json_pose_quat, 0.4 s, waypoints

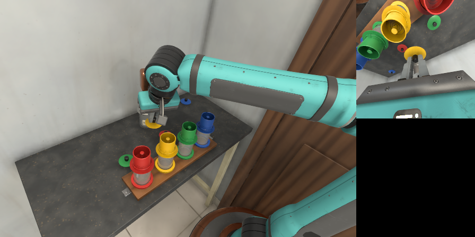R 472 265 200, 34 -6 -94, 17 98 0, 14. Camera 32 492 613, 62 -46 -63, -51 -85 12
{"arm": {"position": [0.472, 0.265, 0.200], "rotation": [0.175, 0.085, 0.981, -0.015], "gripper": 0.014}}

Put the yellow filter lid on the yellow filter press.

{"arm": {"position": [0.407, 0.244, 0.211], "rotation": [0.173, 0.085, 0.981, -0.015], "gripper": 0.000}}
